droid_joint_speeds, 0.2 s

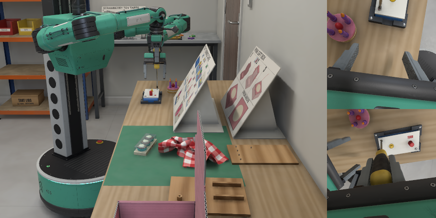R joints 104 14 -89 92 104 -94 44, 545 35 182, 0 0 -100, 58 -82 0, 29. L joints 94 52 -97 133 74 -59 31, 473 107 69, 28 -41 -87, -82 -58 0, 86. Torso joints 469. Base. Camera 1679 -1422 582, -57 75 -34, 80 60 -1

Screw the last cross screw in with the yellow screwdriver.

[0.10, 0.01, -0.12, 0.02, 0.08, 0.09, 1.95, 0.99, 0.01, 0.00, 0.00, 0.00, 0.01, 0.00, 0.00, 0.22, -0.003, 0.000, 0.000, 0.00]
